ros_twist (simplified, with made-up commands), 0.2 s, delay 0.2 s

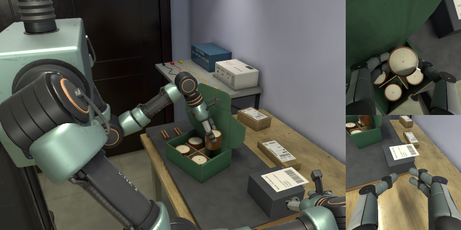R 627 -202 213, 30 75 -59, 95 -25 17, 24, tips 0 -21 145, 12 20 146, -12 20 147. L 533 206 192, 41 -11 -90, -25 -97 0, 56, tips 0 37 145, 12 -36 146, -12 -36 147. Base. Camera 165 -655 772, 21 86 -47, 97 -26 -3

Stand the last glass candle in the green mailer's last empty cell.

right_twist: {linear: {x: 0.000, y: 0.000, z: 0.000}, angular: {x: 0.00, y: 0.00, z: 0.00}}
right_gripper: {position: 0.024}
right_thumb: {thumb_x: 0.000, thumb_y: 0.000, thumb_z: 0.000}
right_index: {index_x: 0.000, index_y: 0.000, index_z: 0.000}
right_middle: {middle_x: 0.000, middle_y: 0.000, middle_z: 0.000}
left_twist: {linear: {x: 0.005, y: 0.002, z: -0.054}, angular: {x: 0.00, y: 0.00, z: 0.03}}
left_gripper: {position: 0.041}
left_thumb: {thumb_x: 0.000, thumb_y: 0.000, thumb_z: 0.000}
left_index: {index_x: 0.000, index_y: 0.000, index_z: 0.000}
left_middle: {middle_x: 0.000, middle_y: 0.000, middle_z: 0.000}
cmd_vel: {linear: {x: 0.000, y: 0.000}, angular: {z: 0.00}}
